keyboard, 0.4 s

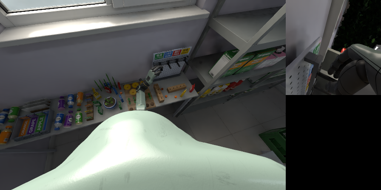R 156 616 622, 84 -6 54, -4 -100 -5, 19, tips 20 37 148, 30 75 150, 8 76 150, -14 50 72. Base. Camera 1679, 0 87 50, 100 0 0

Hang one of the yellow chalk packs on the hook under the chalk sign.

> a1 s2 z6 ring 0 -1 4
